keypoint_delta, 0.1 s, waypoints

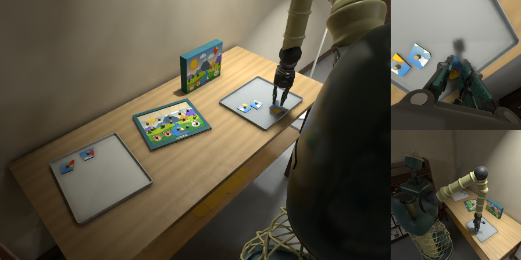R 388 801 1038, 0 100 0, 96 0 -27, 23. Base. Camera 859, 0 69 72, 100 0 0

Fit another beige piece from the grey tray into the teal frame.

R500517500498499499498499501 B500500500
